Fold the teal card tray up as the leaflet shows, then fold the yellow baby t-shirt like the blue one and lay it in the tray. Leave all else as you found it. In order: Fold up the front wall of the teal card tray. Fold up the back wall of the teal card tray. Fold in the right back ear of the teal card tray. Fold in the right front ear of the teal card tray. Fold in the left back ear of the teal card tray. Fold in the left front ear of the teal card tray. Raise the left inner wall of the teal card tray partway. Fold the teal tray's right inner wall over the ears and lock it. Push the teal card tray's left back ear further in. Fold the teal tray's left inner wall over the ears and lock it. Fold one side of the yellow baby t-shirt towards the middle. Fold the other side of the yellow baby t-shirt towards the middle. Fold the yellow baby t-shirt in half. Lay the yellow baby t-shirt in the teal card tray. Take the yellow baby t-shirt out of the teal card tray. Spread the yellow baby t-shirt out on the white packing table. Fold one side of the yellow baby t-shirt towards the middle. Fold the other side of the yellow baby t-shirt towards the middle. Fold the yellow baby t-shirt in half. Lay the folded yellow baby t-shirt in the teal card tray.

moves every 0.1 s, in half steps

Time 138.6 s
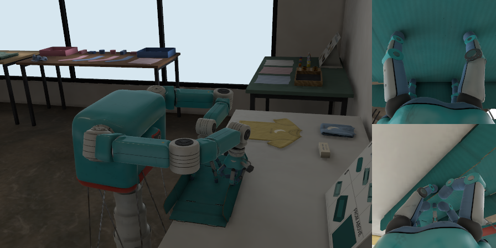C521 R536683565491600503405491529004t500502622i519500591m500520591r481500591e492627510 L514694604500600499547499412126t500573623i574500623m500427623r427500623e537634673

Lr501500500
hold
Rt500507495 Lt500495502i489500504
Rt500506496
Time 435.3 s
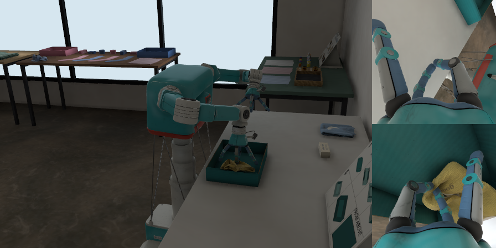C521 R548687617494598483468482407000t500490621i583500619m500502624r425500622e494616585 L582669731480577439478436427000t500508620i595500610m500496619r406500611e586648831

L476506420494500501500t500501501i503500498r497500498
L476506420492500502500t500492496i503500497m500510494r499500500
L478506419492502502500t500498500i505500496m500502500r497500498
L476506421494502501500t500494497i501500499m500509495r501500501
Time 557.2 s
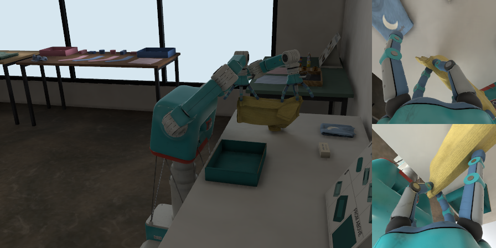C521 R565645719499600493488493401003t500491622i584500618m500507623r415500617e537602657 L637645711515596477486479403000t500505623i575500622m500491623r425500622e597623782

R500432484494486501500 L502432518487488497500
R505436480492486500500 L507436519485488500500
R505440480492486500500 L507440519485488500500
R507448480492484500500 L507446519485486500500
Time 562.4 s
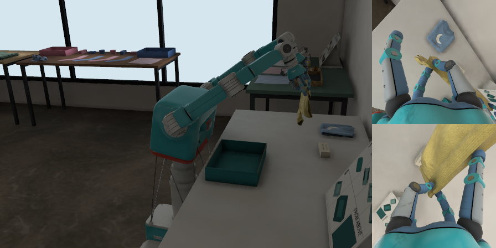C521 R632624668548587486583450475002t500492622i585500618m500507622r415500617e545613659 L652624737548586485583450475000t500505623i575500622m500492623r425500622e592614798

R492520502 L492518502
R488520503 L488518503
R483520504500498502500 L481520507500498502500
R477520508 L475520508
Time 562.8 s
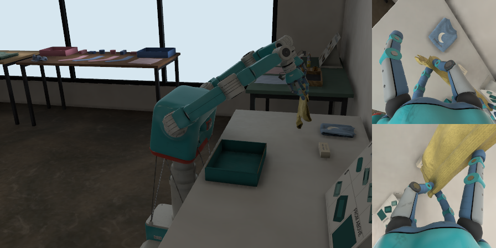C521 R630629668548587486583450475002t500492622i585500618m500507622r415500617e544612649 L650629738548587486583450475000t500505623i575500622m500492623r425500622e592615802

R468520510 L468522510
R460522512e480486453 L462522514
R458524513500500502500 L458524513500500502500
R456526513503500503500 L458524513
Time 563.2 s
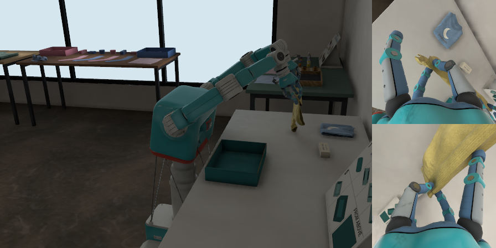C521 R623634670547587486583450476002t500492622i585500618m500507622r415500617e540610640 L644634740548587486583450476000t500505623i575500622m500492623r425500622e591617809

R458528513 L460528512501500504500
R459530510501500504500 L460530512
R460532512 L458534513501500504500
R460534512501500504500 L460534514501500504500
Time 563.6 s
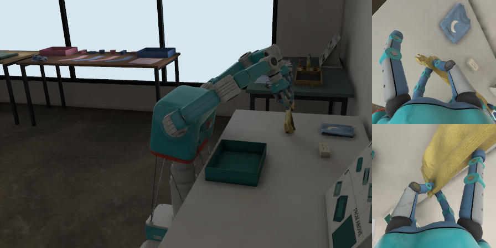C521 R614642673545588486584453475002t500492622i585500618m500507622r415500617e537610633 L634642743546588486584452475000t500505623i575500622m500491623r425500622e589619815

R458538513 L460536512501500504500
R458538513501500504500 L458538513501500504500
R458538513501498506500 L456538513501500504500
R456538513 L456538513501500506500
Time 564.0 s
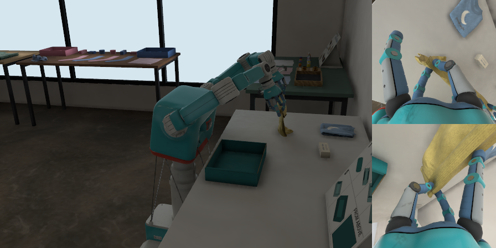C521 R606649675543589487585455475002t500492622i585500618m500507622r415500617e535611628 L627650745544589487585454475000t500505623i575500622m500491623r425500622e588621821

R456540513503500505500 L456540513501500506500
R456540513503500505500e493500487 L456540515501500506500
R454542514501500506500 L456542515501500506500
R452540514502500508500 L454542516502500508500
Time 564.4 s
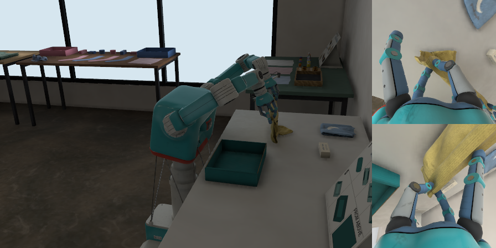C521 R596660678540591488587458474002t500492622i585500618m500507622r415500617e534611625 L616660748540591488587458474000t500505623i575500622m500491623r425500622e587624826

R452542514502500508500 L454544514504500507500
R454542514502500508500m500471477 L454542514504500507500e493504514
R454542514502500508500 L454542514502500508500e491502515
R454540514502500510500 L456540513502500508500
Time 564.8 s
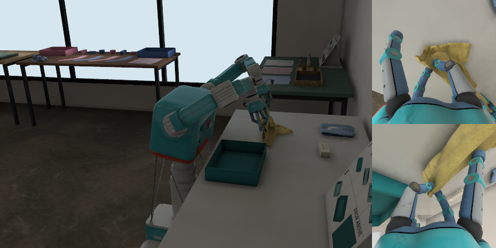C521 R586670681535593489589464473002t500492622i585500618m500507622r415500617e534613623 L607670751535593490589464473000t500505623i575500622m500491623r425500622e585625829

R458538513502500510500 L458538515502500510500
R462536512504500509500 L460536512502500510500
R464534511504498507500 L464534511502500510500
R464532511502498508500 L466532511502500510500
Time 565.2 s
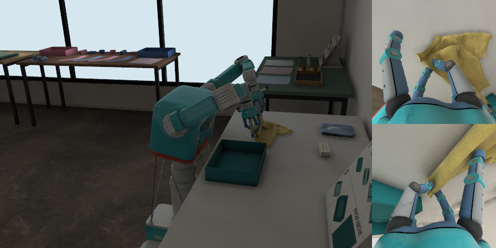C521 R578678684529595492592470473002t500491622i585500618m500506622r415500617e535615622 L598679753529595491591470473000t500505623i575500622m500491623r425500622e585627830

R468530510502500510500 L468528510502500510500
R469528510502500510500 L469526510502500510500
R471524507502500510500 L471524509504500507500
R471522509502500510500e504504501 L473524509504500507500
